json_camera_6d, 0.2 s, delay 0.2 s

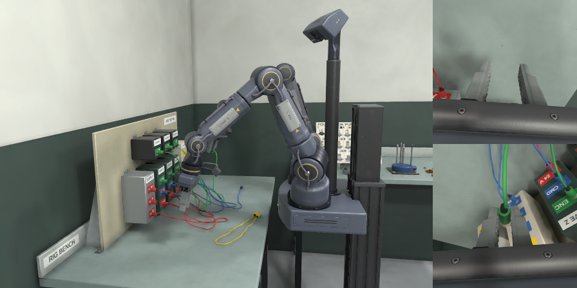R -29 30 1780, -30 89 35, -78 -2 -63, 14. L -110 212 1240, -19 96 20, -19 17 -97, 34. Base. Camera 574, -2 -99 -16
{"right": {"position": [-0.029, 0.030, 1.780], "rotation": [0.553, 0.463, -0.693, -0.776, -0.017, -0.631], "gripper": 0.014}, "left": {"position": [-0.110, 0.212, 1.240], "rotation": [0.963, 0.219, -0.156, -0.194, 0.166, -0.967], "gripper": 0.034}, "base": [0.000, 0.000, 0.000]}

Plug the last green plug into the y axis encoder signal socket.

{"right": {"position": [-0.103, -0.015, 1.714], "rotation": [0.867, 0.392, -0.309, -0.325, -0.027, -0.945], "gripper": 0.000}, "left": {"position": [-0.110, 0.212, 1.240], "rotation": [0.963, 0.219, -0.155, -0.194, 0.166, -0.967], "gripper": 0.034}, "base": [0.000, 0.000, 0.000]}
